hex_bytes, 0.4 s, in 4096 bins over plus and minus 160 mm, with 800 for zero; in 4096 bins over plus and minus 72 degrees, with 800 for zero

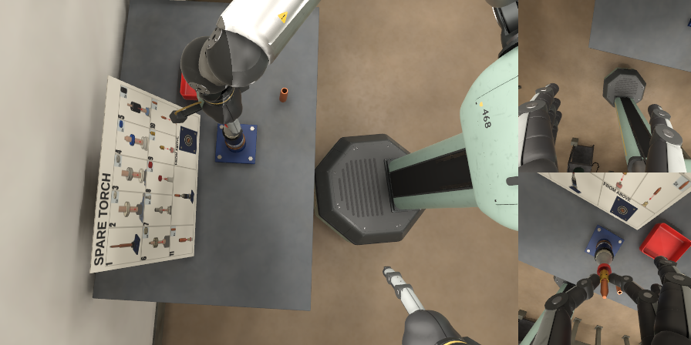R -72 628 210, 0 100 1, -51 -1 86, 11, tips 0 -15 145, 23 78 145, 0 13 147, -23 79 145. L 233 535 -179, 0 100 0, -9 0 100, 126, tips 0 76 145, 23 -74 147, 0 -74 147, -23 -74 147. Base. Camera 880, 0 99 14, 100 0 0

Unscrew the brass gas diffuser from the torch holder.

80C7FE7F880A7F87E8E448007BD81080081680180084E812800800800800800800800800800000800800800800800800800800800800800800800800800
